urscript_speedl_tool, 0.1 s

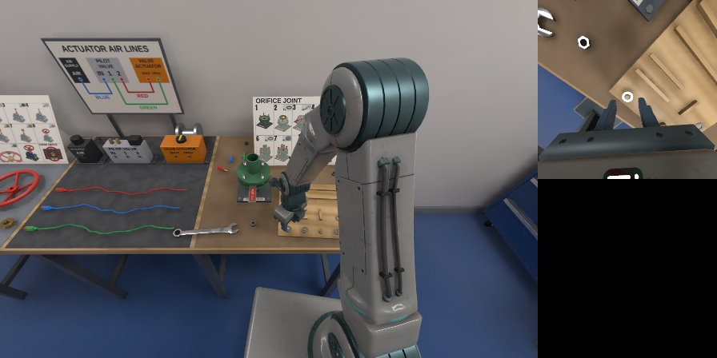R 70 681 396, 0 100 1, 71 0 70, 38. Base. Camera 741, 0 75 66, 100 0 0

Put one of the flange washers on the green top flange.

speedl(in_tool([0.007, 0.007, 0.070, 0.00, 0.00, 0.00]), a=5)
rq_move(173)
set_base([0.000, 0.000, 0.00])
